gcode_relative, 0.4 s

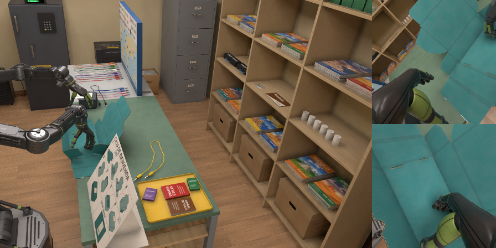R 507 -67 887, -43 -23 -87, 77 41 -49, 75, tips 15 -1 125, 21 88 126, 4 91 125, -12 95 122, -27 95 107. L 546 255 962, -6 1 -100, -93 36 6, 96, tips 15 12 123, 21 -105 125, 4 -106 125, -12 -107 121, -28 -103 103. Base. Camera 480 -1515 1899, 35 78 -52, 93 -36 7

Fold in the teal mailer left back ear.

T1 G91 G1 X0.6 Y-0.5 Z-1.1 A0.0 B0.0 C0.0 S84.0
T1 M100 (index) 0.5 6.2 -0.9
T1 M100 (middle) -0.1 3.0 -0.1
T2 G91 G1 X0.0 Y-0.5 Z-0.1
